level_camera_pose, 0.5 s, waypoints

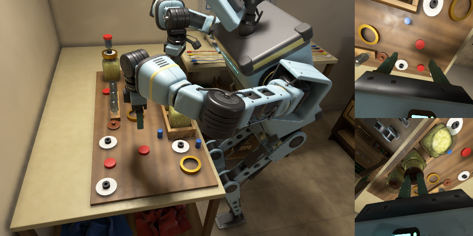R 18 512 908, 0 100 0, -31 0 -95, 16. L -103 574 683, 0 100 -1, 23 -1 -97, 81. Base. Camera 735, 3 64 77, 100 -5 0
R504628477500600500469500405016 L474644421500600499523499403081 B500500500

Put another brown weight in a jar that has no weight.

R505632476499600499469499405009 L474643421
